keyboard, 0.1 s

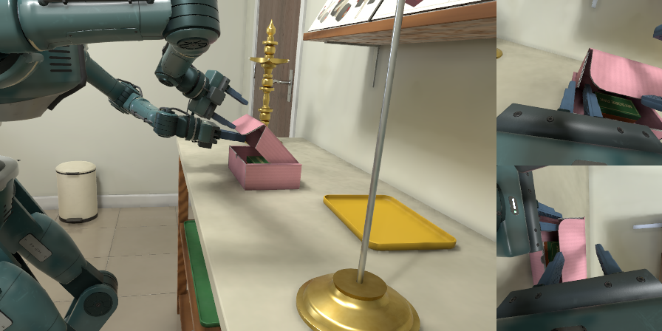R -23 126 1006, 72 49 49, 41 -87 28, 60. L -11 203 1081, 96 17 24, 25 -3 -97, 16. Base. Camera 1096, 1 25 97, 100 -6 0

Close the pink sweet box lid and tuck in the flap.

L> a6 r1 s1
